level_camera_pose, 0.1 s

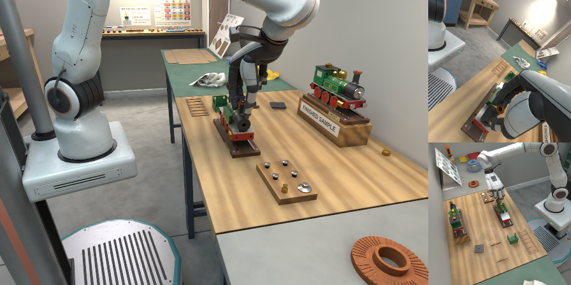R 83 273 706, 0 100 0, -36 0 93, 28, tips 21 42 177, 33 91 178, 9 91 178, -14 57 94, -30 55 84. Base. Camera 1260, 0 48 88, 100 -1 0
R521568426500600500464500593028t500500500i500500500m500500500r500500500l500500500 B500500500

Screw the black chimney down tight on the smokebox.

R521568426500600500464500593020t500505500i500495500m500496500r500500499
